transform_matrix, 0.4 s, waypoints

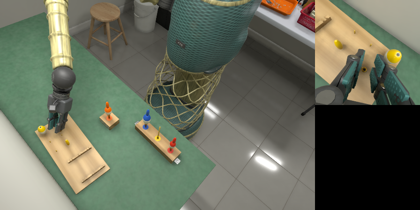R 897 -104 861, 49 16 -86, 31 -95 0, 23. Base. Camera 1005 439 1735, -48 -30 -82, -67 73 13
matrix: 0.813 0.314 0.491 0.897 0.270 -0.949 0.162 -0.104 0.517 0.001 -0.856 0.861; gripper: 0.023
base: 0.000 0.000 0.000

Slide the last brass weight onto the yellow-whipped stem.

matrix: 0.813 0.314 0.491 0.898 0.269 -0.949 0.162 -0.104 0.517 0.001 -0.856 0.837
